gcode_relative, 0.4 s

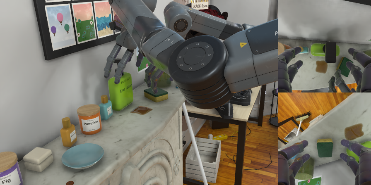R 679 -116 81, 32 -17 -93, 49 87 0, 92, tips 22 -56 176, 22 55 176, -22 55 176, -22 -55 176. L 787 1 168, 44 -12 -89, 1 -99 14, 132, tips 22 76 176, 22 -76 176, -22 -76 176, -22 76 176. Camera 251 774 417, 49 -80 -35, -86 -50 -7

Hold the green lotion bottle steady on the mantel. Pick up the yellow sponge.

T1 G91 G1 X24.9 Y-13.1 Z-31.5 A0.0 B0.0 C0.0 S91.6
T2 G91 G1 X15.1 Y-4.9 Z-32.3 A0.0 B0.0 C0.0 S132.3
